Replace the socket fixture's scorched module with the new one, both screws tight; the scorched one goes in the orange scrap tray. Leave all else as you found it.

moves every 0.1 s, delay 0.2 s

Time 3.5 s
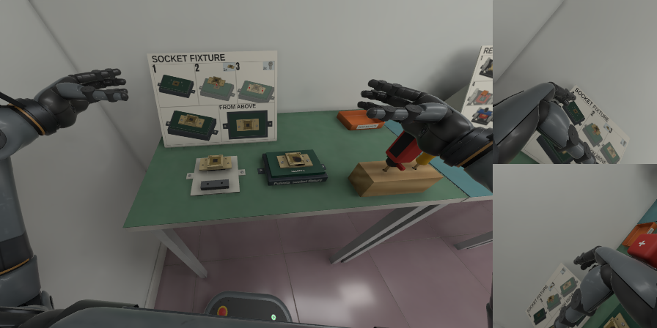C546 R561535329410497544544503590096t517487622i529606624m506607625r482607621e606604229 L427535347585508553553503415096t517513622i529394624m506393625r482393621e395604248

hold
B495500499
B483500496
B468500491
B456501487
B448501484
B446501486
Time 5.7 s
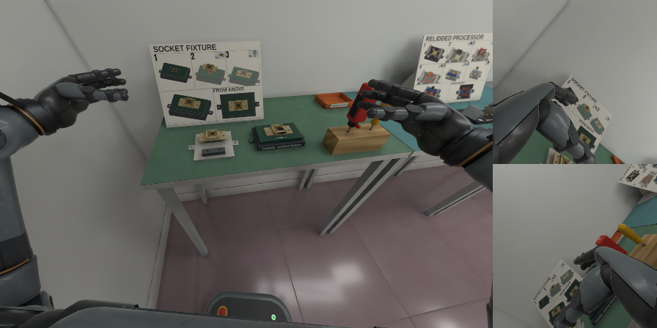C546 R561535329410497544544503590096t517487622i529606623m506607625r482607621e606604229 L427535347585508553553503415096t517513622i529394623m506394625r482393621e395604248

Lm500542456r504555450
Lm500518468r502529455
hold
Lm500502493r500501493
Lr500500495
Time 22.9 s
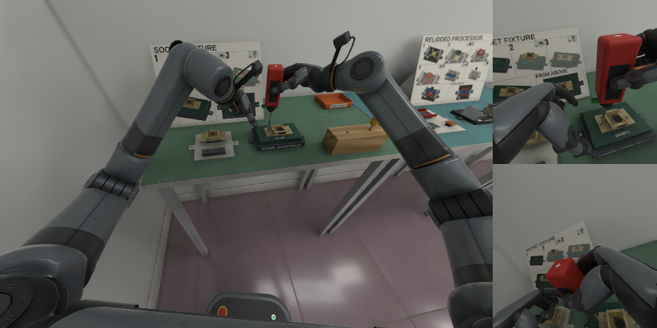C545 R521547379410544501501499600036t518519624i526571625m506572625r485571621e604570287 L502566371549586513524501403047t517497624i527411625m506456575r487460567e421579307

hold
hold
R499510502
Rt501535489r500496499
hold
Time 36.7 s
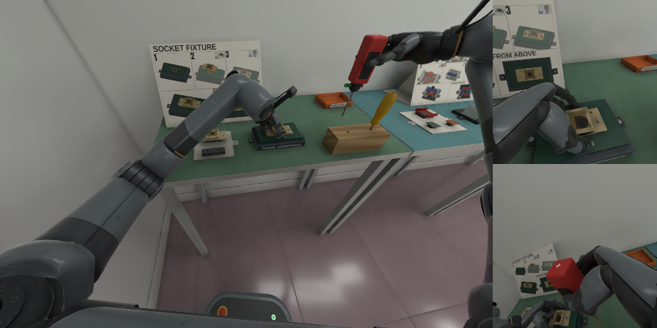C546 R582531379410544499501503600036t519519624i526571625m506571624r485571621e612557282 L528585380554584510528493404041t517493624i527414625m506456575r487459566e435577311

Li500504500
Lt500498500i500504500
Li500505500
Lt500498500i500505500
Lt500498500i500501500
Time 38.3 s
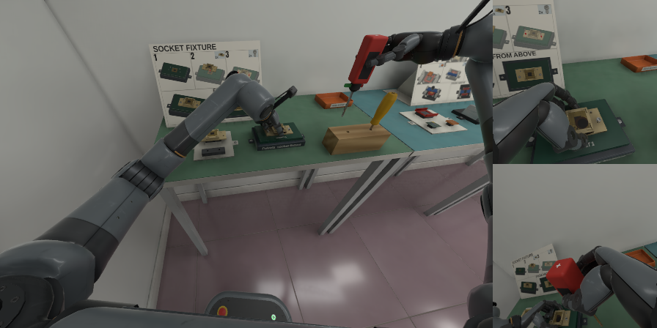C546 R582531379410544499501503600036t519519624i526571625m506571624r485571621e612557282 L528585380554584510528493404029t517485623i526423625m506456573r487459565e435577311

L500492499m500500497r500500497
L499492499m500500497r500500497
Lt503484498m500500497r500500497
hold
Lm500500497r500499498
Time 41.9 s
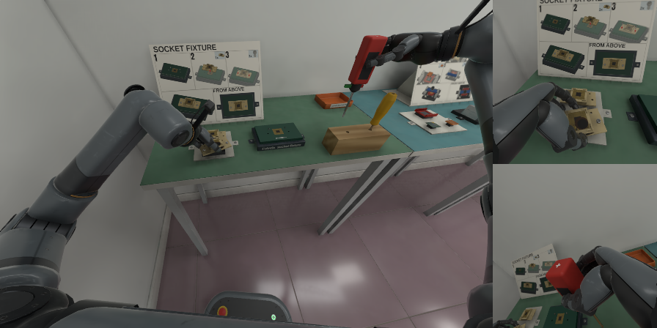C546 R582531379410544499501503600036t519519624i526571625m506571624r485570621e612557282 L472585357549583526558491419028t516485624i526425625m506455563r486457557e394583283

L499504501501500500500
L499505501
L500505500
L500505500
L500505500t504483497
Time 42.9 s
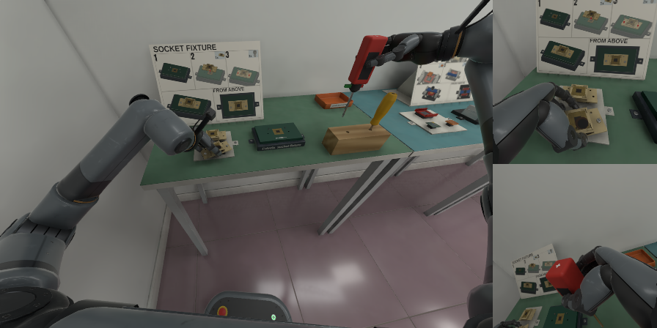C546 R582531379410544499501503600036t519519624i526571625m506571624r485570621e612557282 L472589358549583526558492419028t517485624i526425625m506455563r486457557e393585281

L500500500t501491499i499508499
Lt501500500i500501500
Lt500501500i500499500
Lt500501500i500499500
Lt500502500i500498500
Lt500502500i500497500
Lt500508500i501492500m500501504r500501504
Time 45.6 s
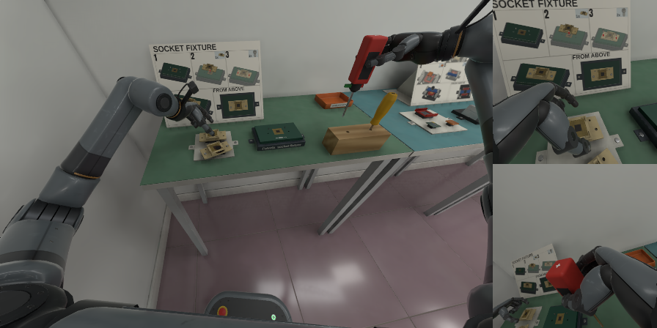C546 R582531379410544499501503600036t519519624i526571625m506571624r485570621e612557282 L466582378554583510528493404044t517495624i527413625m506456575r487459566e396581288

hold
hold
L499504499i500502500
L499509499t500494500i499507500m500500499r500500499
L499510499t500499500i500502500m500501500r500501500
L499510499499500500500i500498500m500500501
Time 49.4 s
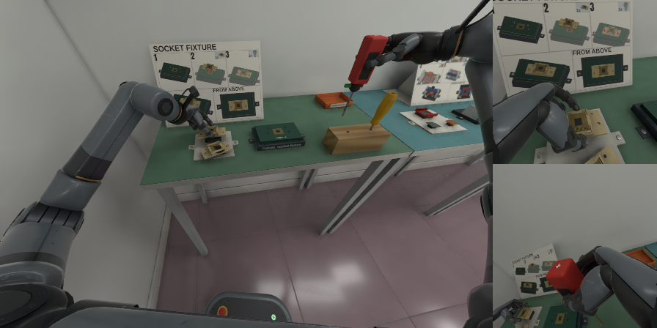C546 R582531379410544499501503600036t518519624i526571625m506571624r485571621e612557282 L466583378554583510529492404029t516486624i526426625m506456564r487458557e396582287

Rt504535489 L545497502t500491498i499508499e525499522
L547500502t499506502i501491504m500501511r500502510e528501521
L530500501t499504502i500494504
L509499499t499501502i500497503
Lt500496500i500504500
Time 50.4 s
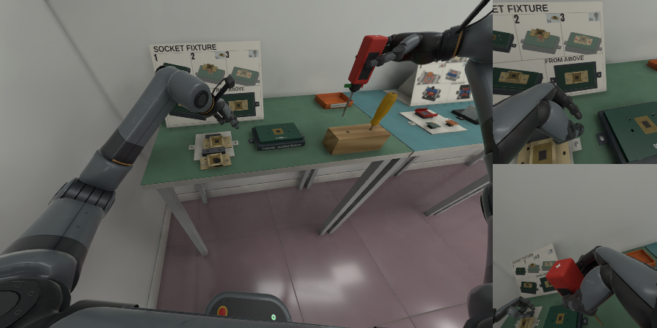C546 R582531379410544499501503600036t518519624i526571625m506571624r485571621e612557282 L489579379554583509529492404000t517466623i524444625m506456575r487459567e409580299

L497500498501499501500t500503500i501493500
L490500494503498503500t500506500i501490500
L482501489505496504500
L473502485508494506500
L467502483510493508500
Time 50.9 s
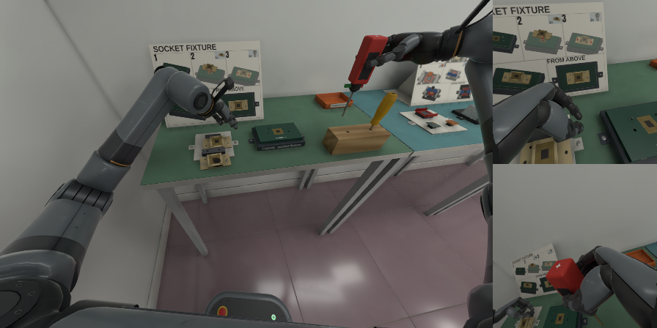C546 R582531379410544499501503600036t518519624i526571625m506571624r485571621e612557282 L487579378552584512530495405000t517465623i524443625m506456575r487459567e407580298

L465502482510492509500e474499475
L467503482509492509500
L472504484508493508500
Rt505535489r500496499 L478505488507495506500
L487509493504497503500
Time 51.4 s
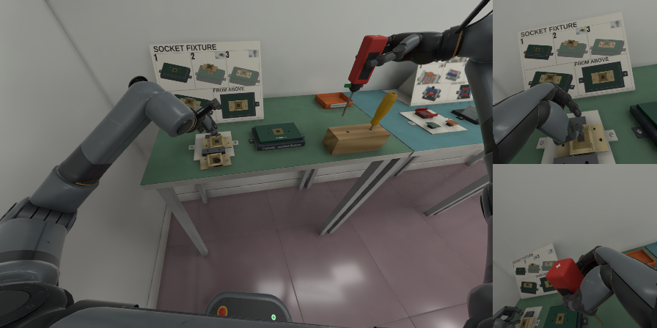C546 R582531379410544499501503600036t518519624i526571625m506571624r485571621e612557282 L469581370537587533542516411004t517468623i525439625m506456575r487459567e393579286

L494511497
L498507499500499501500
hold
hold
hold
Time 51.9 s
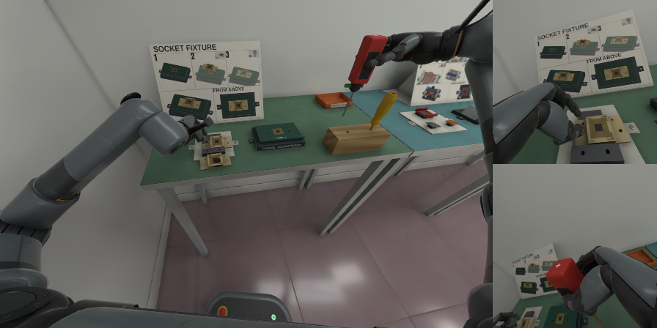C546 R582531379410544499501503600036t519519624i526571625m506571624r485571621e612557282 L462585367530586541546525415004t517468623i525439625m506456575r487459567e388578278

hold
L499505501498502499500
L499510501496504499500
L499510501496504499500
L499508501497503499500e501505497
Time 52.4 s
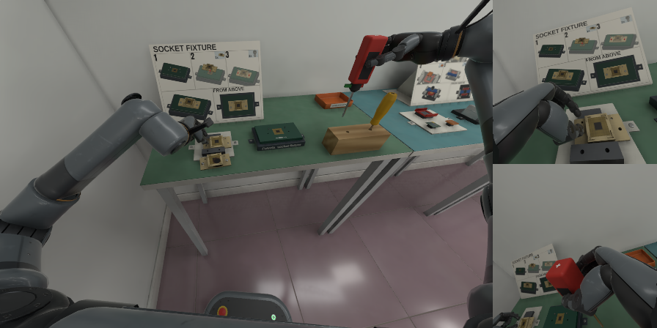C546 R582531379410544499501503600036t519519624i526571625m506571624r485571621e612557282 L462586367531587539544523413004t517468623i525439625m506456575r487459567e387578278

L501506500
L503505500
L505503501
L507503502
L508503502t500502501
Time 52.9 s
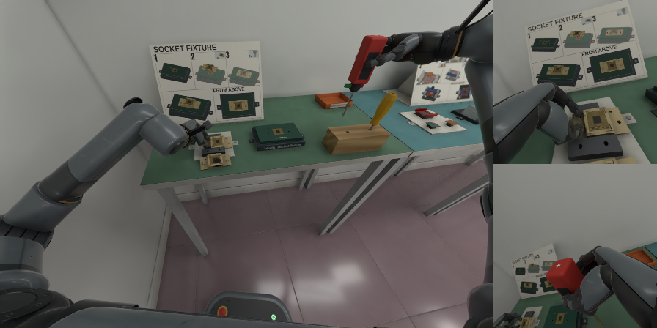C546 R582531379410544499501503600036t519519624i526571625m506571624r485571621e612557282 L463590367533588535541520411003t517467623i525439625m506456575r487459567e388580278

L509502501t499503501
L509502501
L509502502t499504501
L509503502t499505501
L508503502
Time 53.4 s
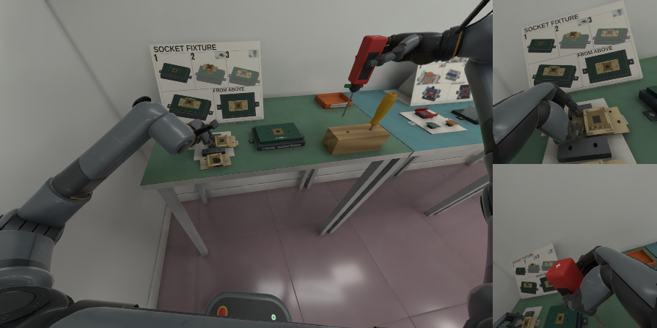C546 R582531379410544499501503600036t519519624i526571625m506571624r485571621e612557282 L468590368533588535541519411002t517466623i525438625m506456575r487459567e390581281

L505503501t500505501
L502502500t500506501
L500498500
L499493500t499509501i500497500
L500487500500500500500t500510500i501491500
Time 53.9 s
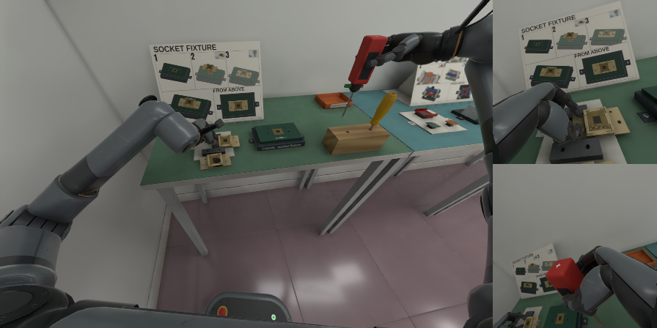C546 R582531379410544499501503600036t519519624i526571625m506571624r485571621e612557282 L470590369533588534541519411005t517469624i525438625m506456575r487459567e392581283

L502485499t500511499i501487500
L508488500500500502500t500513499i501484500
L514493502500500504500t500514500i501484501
L517498503500501505500i501489500
L517500502500501505500e516502515
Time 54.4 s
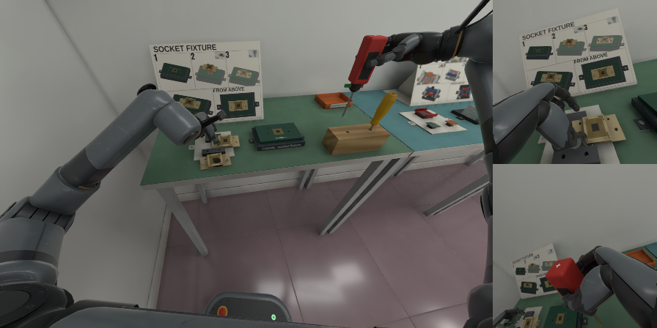C546 R582531379410544499501503600036t519519624i526571625m506571624r485571621e612557282 L472584369531589534541520411030t517485623i526422625m506456575r487459567e394579287

L516501501500501505500e517500515
L514501501500500504500e513498513
L508501500500500503500
hold
L500499500
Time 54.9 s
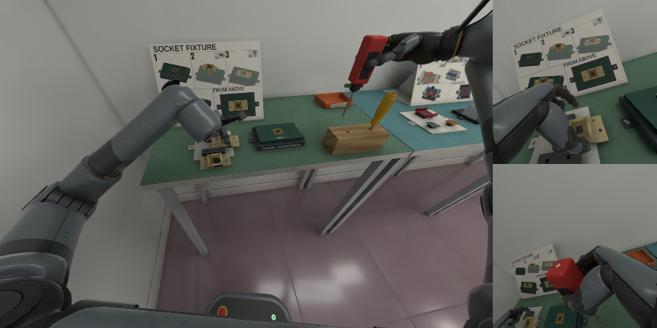C546 R582531379410544499501503600036t519519624i526571625m506571624r485571621e612557282 L481584370524591533538523410042t517493624i527414625m506456575r487459567e401578295

hold
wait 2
Rt503535489m500488495
hold
hold
L501504497499501499500
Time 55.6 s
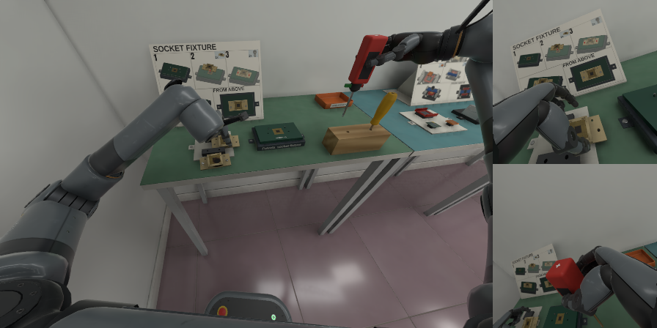C546 R582531379410544499501503600036t519519624i526571625m506571624r485571621e612557282 L481584370523591533538523410042t517493624i527414625m506456575r487459567e402577296

L501508495499503499500
L500509497
L500509500
L500509502
L500508502
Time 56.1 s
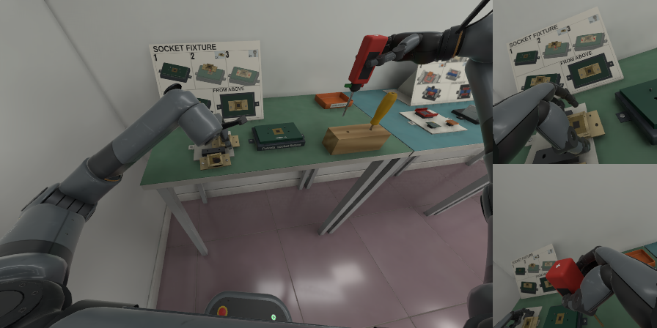C546 R582531379410544499501503600036t518519624i526571625m506571624r485571621e612557282 L481587369524592532536522409042t517493624i527414625m506456575r487459567e401579294

L500505500
hold
hold
Lt500499500i500503500
Lt500497500i500505500
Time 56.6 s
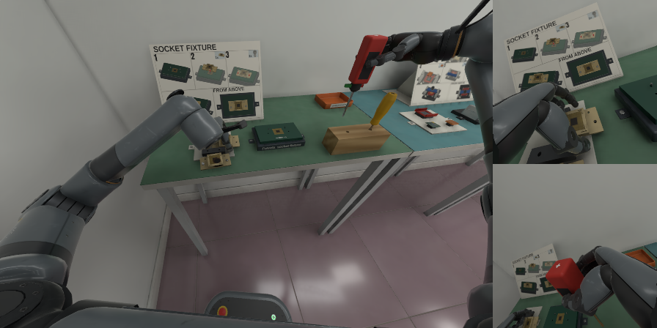C546 R582531379410544499501503600036t518519624i526571625m506571624r485571621e612557282 L481590370525591532536522409041t517493624i527414625m506456575r487459567e401579294

Li500506500
Li500505500
Li500505500
Lt500498500i500505500
Lt500497500i500505500
Lt499497500i499505500
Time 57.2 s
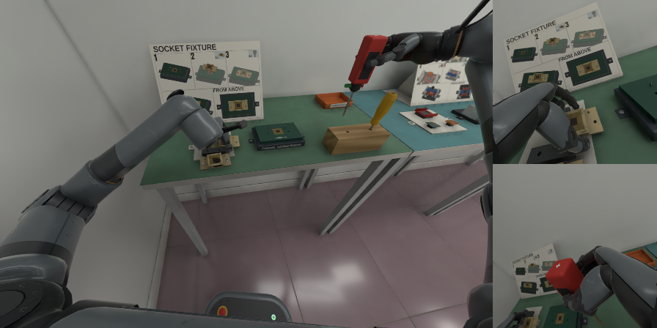C546 R582531379410544499501503600036t518519624i526571625m506571624r485571621e612557282 L481590370525592532536522409035t517491624i526421625m506456575r487459567e401579294

Lt499496500i500499500
L499501500t499496500i500499500
Lt500495500i499507499m500500499r500500499
Lt501489499i499515497m500500497r500500497
Lt501483497i498520495
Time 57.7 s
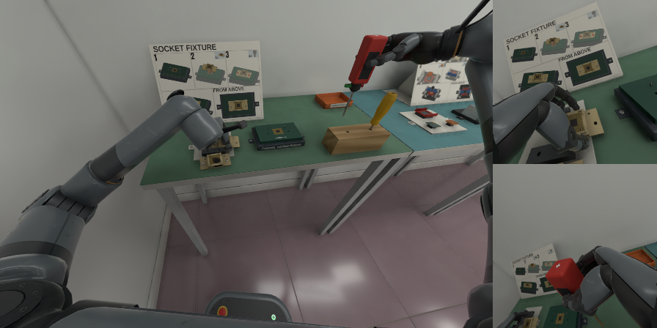C546 R582531379410544499501503600036t518519624i526571625m506571624r485571621e612557282 L481590370525592532536522409032t517488624i526424625m506456575r487459567e401579294

L500498500t501482498m500500497r500500497
L500495500t501481497i498519495m500500497r500500497
L500492500m500500497r500500497
L500492499m500500497r500500497
L500495499
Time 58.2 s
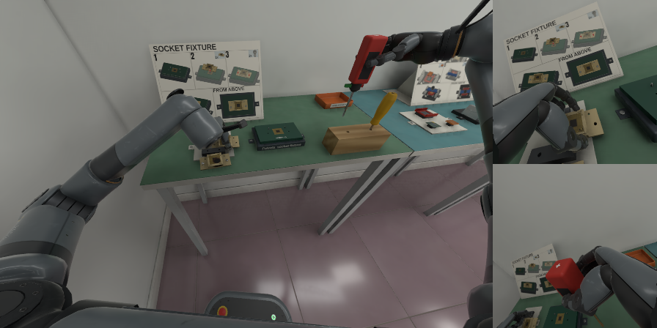C546 R582531379410544499501503600036t518519624i526571625m506571624r485571621e612557282 L481589370525592532536522409029t516487623i526427624m506456571r487459562e401579294

Lt504481498m500500497r500499497
hold
Lm500500497r500499498
hold
hold
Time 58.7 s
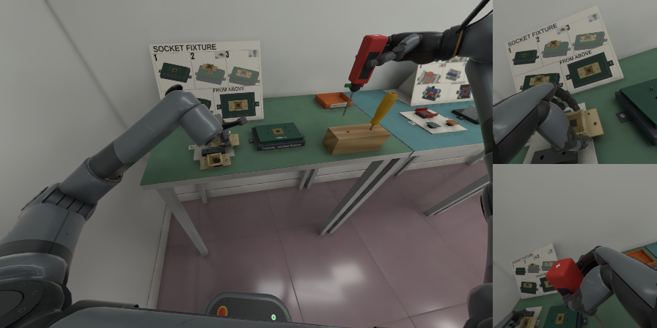C546 R582531379410544499501503600036t518519624i526571625m506571624r485571621e612557282 L481587370525592532536522409029t516487624i526427624m506456566r487458558e401578294

L500495499t504481497m500499499r500499499
L500491500499500500500e503500503
L499490501496499500500
L499490501492499499500
L500487501489499499500e508485513
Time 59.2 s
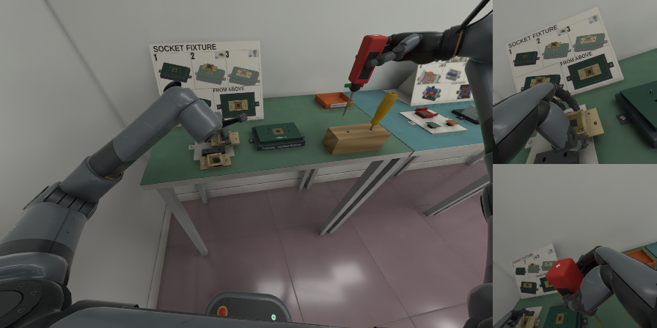C546 R582531379410544499501503600036t518519624i526571625m506571624r485571621e612557282 L481585370525592530536521409029t517487624i526427624m506455564r486457556e402578295

L502486502486498499500e510478517
L510487504487498499500e517479520
L521489506490499499500e522481521
L529493507495499500500e524481520
L534497508e526487517
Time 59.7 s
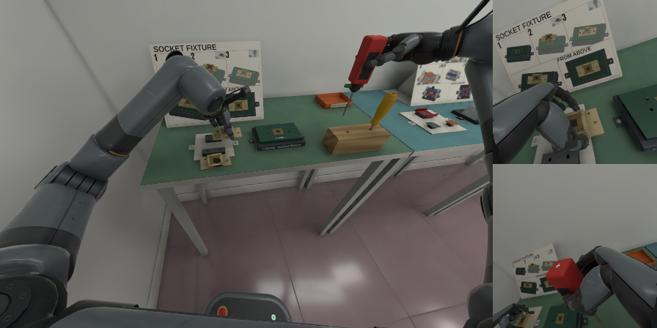C546 R582531379410544499501503600036t518519624i526571625m506571624r485571621e612557282 L485579371526596511539500408029t517487624i526427624m506455564r486457556e408570303

L536499508e525486515
L536500508e526484514
L536499508e529489512
L536499508e532494510
L536500508e532490509
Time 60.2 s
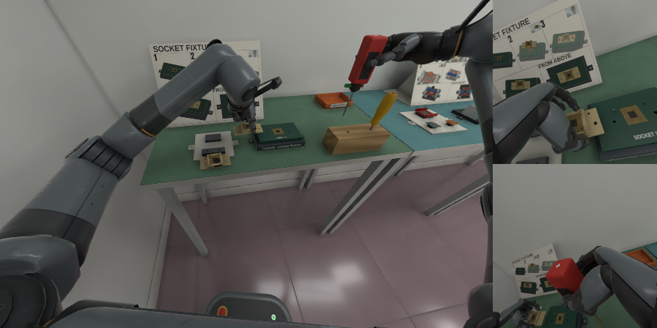C546 R582531379410544499501503600036t518519624i526571625m506571624r485571621e612557282 L504578376525596508539497408029t517487624i526427624m506455564r486457556e422561312

L535500509e531484508
L534499508
L532499507
L526500506
L517502504
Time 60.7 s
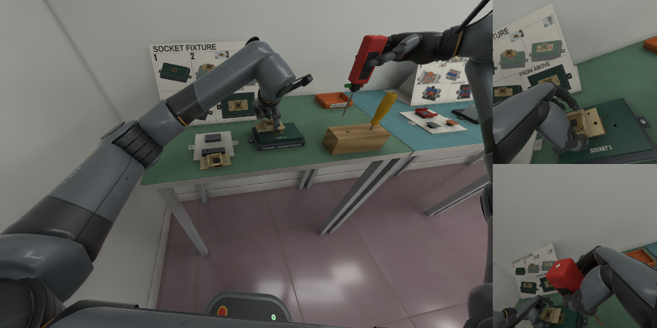C546 R582531379410544499501503600036t518519624i526571625m506571624r485571621e612557282 L524578380526596507539497408029t517487624i526427624m506455564r486457556e440555317

L508505501
L502507500
L500505500
hold
hold
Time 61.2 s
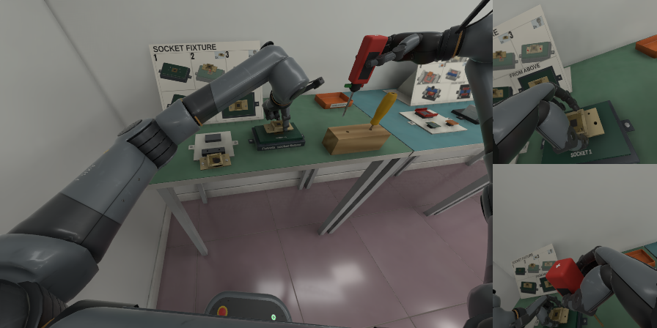C546 R582531379410544499501503600036t518519624i526571625m506571624r485571621e612557282 L530581382526596508539497408029t517487624i526427624m506455564r486457556e448554317

hold
hold
L500500497501502500500
L500501496501503501500
L500500497
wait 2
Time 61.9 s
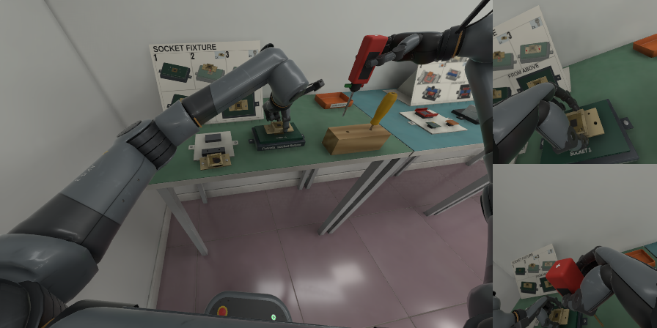C546 R582531379410544499501503600036t518519624i526571625m506571624r485571621e612557282 L531581381525596508537498407029t517487624i526427624m506455564r486457556e447554317

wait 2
L499501499
L499503500
L499504500
L500505500t504481498i498519496
L500505499
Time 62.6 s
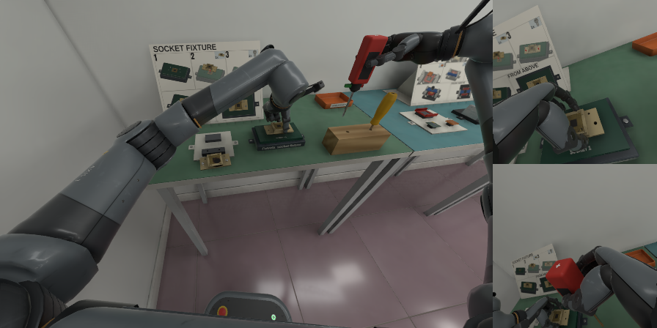C546 R582531379410544499501503600036t518519624i526571625m506571624r485571621e612557282 L531582381525596508537498407029t517487624i526427624m506455564r486457556e447555317

L499504499
L499502499
hold
hold
hold
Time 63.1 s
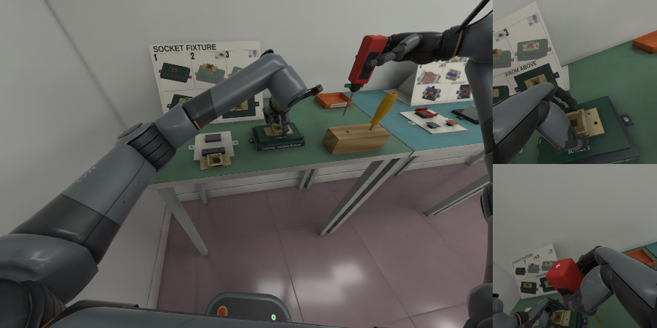C546 R582531379410544499501503600036t518519624i526571625m506571624r485571621e612557282 L531584381525596508537498407029t518487624i526427625m506455564r486457556e447556317

hold
Lt502490499i499510498
Lt500501500i500501500
Li500499500
Lt500501500i500499500
Lt500502500i500498500
L500500500t500503500i500498500
Lt500507500i501490500m500501504r500501504
Li501489500m500501507r500501505
Lt500503500m500501507r500501505
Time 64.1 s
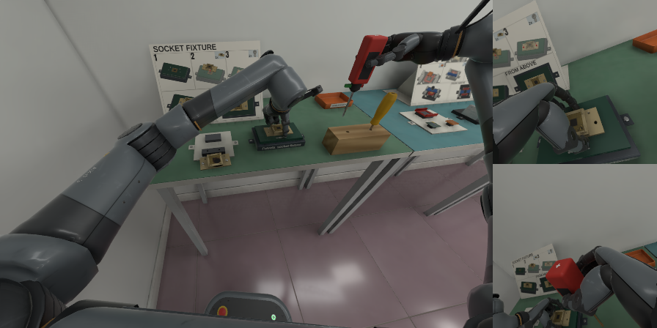C546 R582531379410544499501503600036t518519624i526571625m506571624r485571621e612557282 L530585381525596508537498407036t517491624i526423625m506455564r486457556e447556317

Lm500500506r500501505
L500495499m500500504r500501505
L500489499r500501504
L499483500m500500502
L499478500
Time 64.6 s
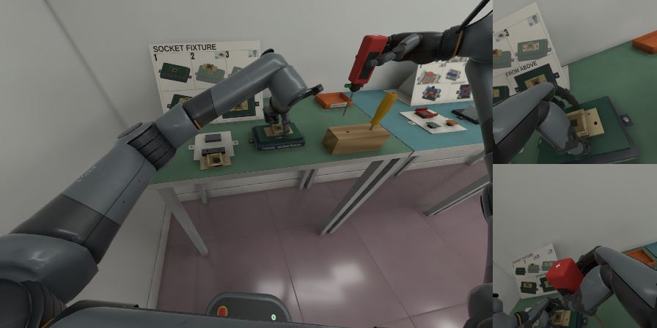C546 R582531379410544499501503600036t518519624i526571625m506571624r485571621e612557282 L531583381525596508537498407044t517495624i527413625m506457574r487459565e447555317

L500477499
L500480499
L500487500
L499495500
hold
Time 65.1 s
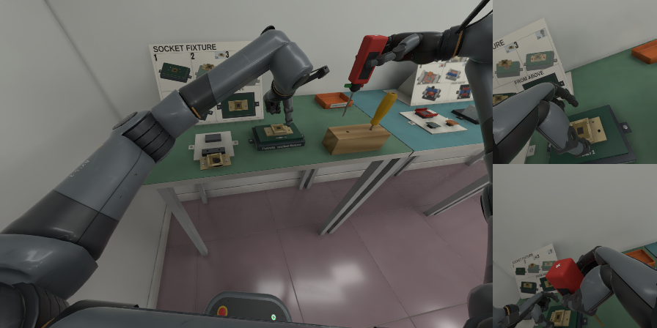C546 R582531379410544499501503600036t518519624i526571625m506571624r485571621e612557282 L531573381525596508537498407044t517495624i527413625m506457575r487460566e448550318

hold
L500499499
hold
Lt499504500i500495500
Lt499510500i501488500
Lt500515499i502485499
Lt500513498i501488498
hold
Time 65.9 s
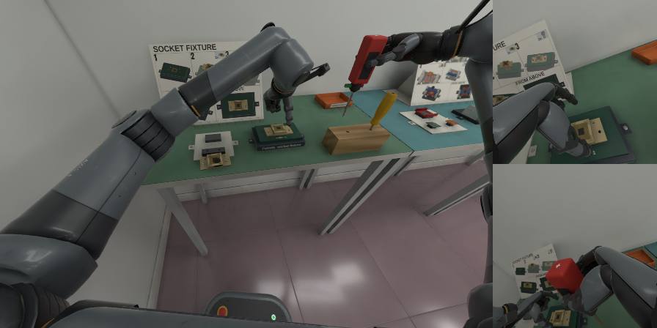C546 R582531379410544499501503600036t518519624i526571625m506571624r485571621e612557282 L530572381525596508537498407057t516503624i528403625m506457575r487460566e448549318

hold
hold
hold
L491500493501500500500t500495501i499505501e491506500
L482501487502500501500t500490502i499511502e478511499
L476502483503500501500t500489501i499512501
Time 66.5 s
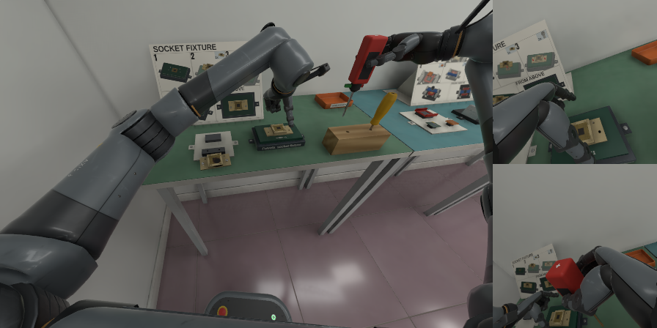C546 R582531379410544499501503600036t518519624i526571625m506571624r485571621e612557282 L531572381525596508537498407071t516513622i529394624m506457575r487460566e448549318

L474501481503500501500t500489499i499512497
L473501480503500502500t500489493i499510493e467497496
L474501480503499502500t500487487i499511487e467492495
L474501480502499502500t500488486i499511487
L473501480502500502500t500490491i499510492
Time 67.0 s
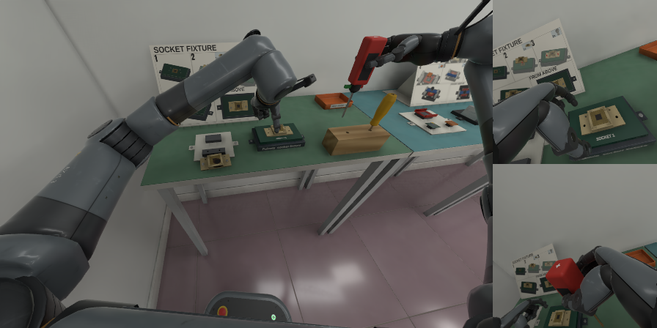C546 R582531379410544499501503600036t518519624i526571625m506571624r485571621e612557282 L518573373523596514537505407044t517496622i527414622m506457575r487460566e433553316

L473501480503500502500t500490496i499510497
L473501480503499501500t500490499i499510499
L474501481503500501500t500489499i499506499
L474502481503500502500i499505500
L474502480503499502500t501503499i500502499
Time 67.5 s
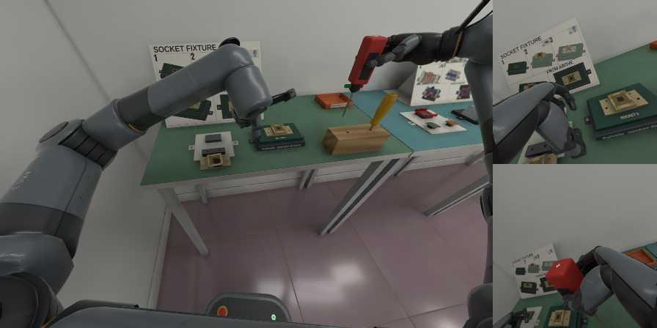C546 R582531379410544499501503600036t518519624i526571625m506571624r485571621e612557282 L503574362521596520538511408017t517478608i526431609m506457575r487460566e417551312

L474501480502499502500t501500498i499509496m500500498r500500498
L474502481502500502500t500501500i500502500m500499500r500500501
L475505482503500501500t500498501r500500501e475501481
L480509485502500501500i500499501m500500501r500500501e481505484
L486512489501500501500t501492498i500507497m500500498r500500498e487504488
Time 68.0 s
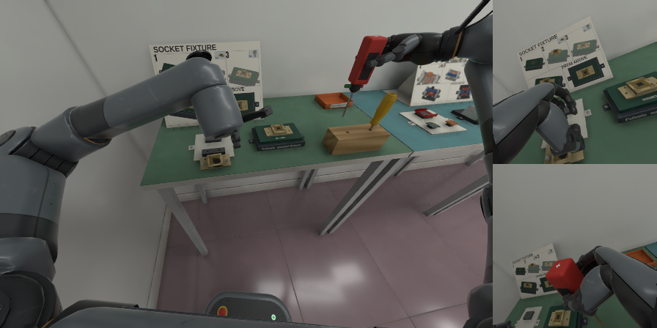C546 R582531379410544499501503600036t518519624i526571625m506571624r485571621e612557282 L489575351517595526538518409008t518473606i525440607m506456574r487460566e402550303

L492516493t500498500i500499501m500501500r500501500
L496518496r500500501
L498519497m500500501r500500501
L498518498
L499515499
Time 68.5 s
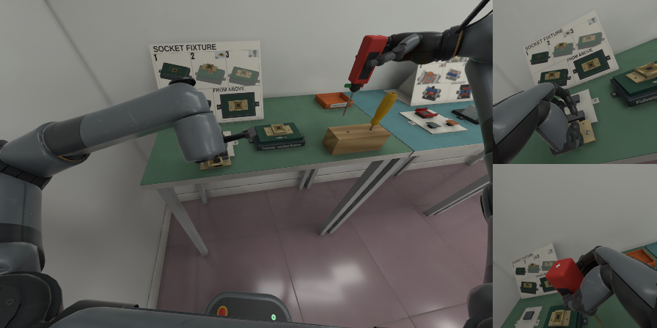C546 R582531379410544499501503600036t518519624i526571625m506571624r485571621e612557282 L482582346516595528537521410005t518469607i525439609m506457575r487460567e395553297

L501512500501500500500
L501510501
L501508502
L500504501
L500501500
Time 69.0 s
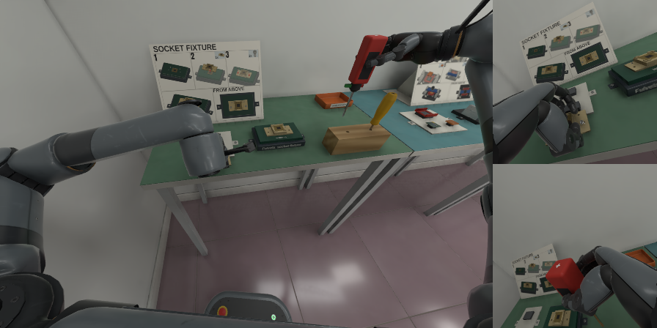C546 R582531379410544499501503600036t518519624i526571625m506571624r485571621e612557282 L482590346516594529537521410007t518470608i525437609m506456575r487460567e394556296

hold
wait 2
Rm500489496r500497500
hold
hold
L500502501
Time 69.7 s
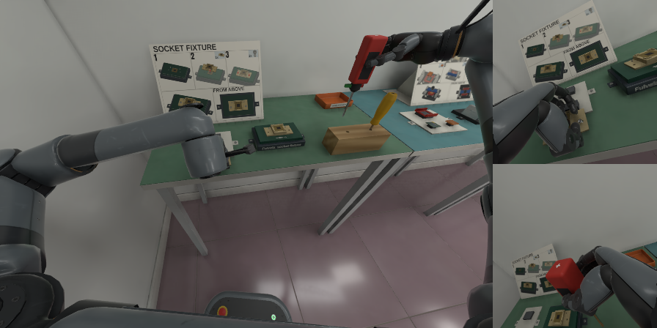C546 R582531379410544499501503600036t518519624i526571625m506571624r485571621e612557282 L482592347516594529537521410007t518470608i525437609m506456575r487460567e395556296

L500505502501499500500
L500505502
L500504502
L500504502
L500504501
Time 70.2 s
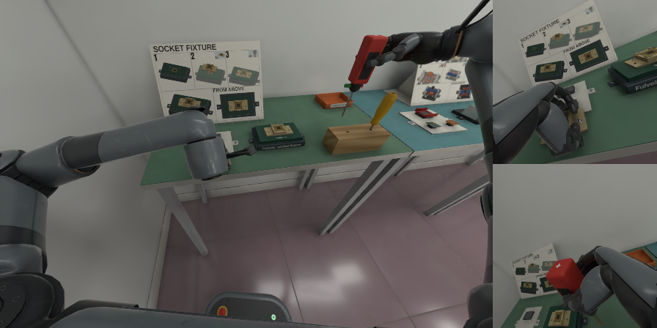C546 R582531379410544499501503600036t518519624i526571625m506571624r485571621e612557282 L482593347516594530538522410007t518470608i525437609m506456575r487460567e395557296

hold
hold
Lt500496500i500503500
Lt500493500i500506500
Lt500494500
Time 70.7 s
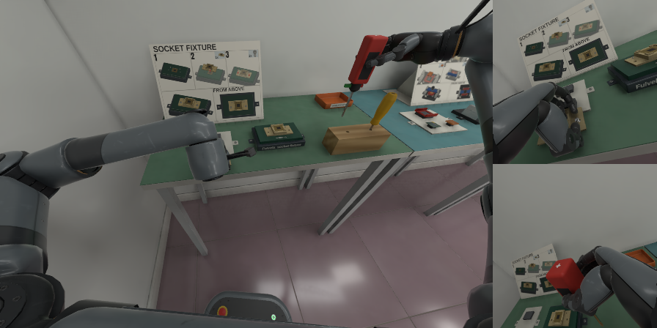C546 R582531379410544499501503600036t518519624i526571625m506571624r485571621e612557282 L482595348516594530538522410007t518470608i525437609m506456575r487460567e395558297

Li500506500
Li500506500
Lt500498500i500506500
Lt500500499i500502499
Lt500498498i500501498m500500498r500500498
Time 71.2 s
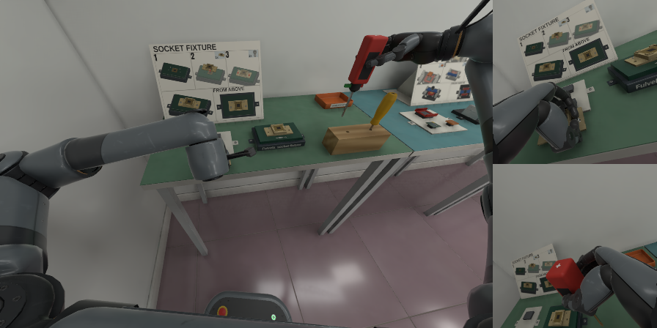C546 R582531379410544499501503600036t518519624i526571625m506571624r485571621e612557282 L482595348516594530538522410000t517464608i525446610m506456575r487460567e395558297

Lm500500497r500500497
Lt501496498i500503498m500500497r500500497
Li500504499m500500497r500500497
hold
Rt504535489r500495499
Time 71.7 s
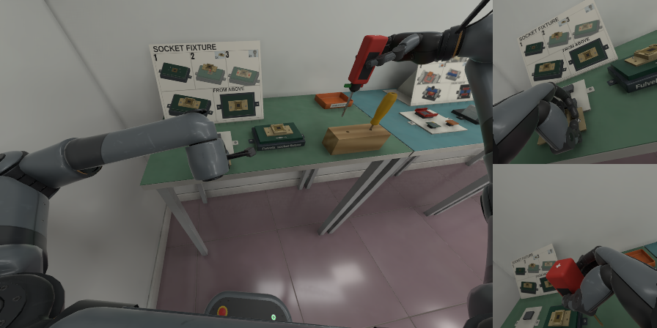C546 R582531379410544499501503600036t518519624i526571625m506571624r485571621e612557282 L482595348516594530538522410000t517465608i525446609m506456572r487460564e395558296

Lm500500498r500499499
L500497498
L499494497
L498492498
L499491498
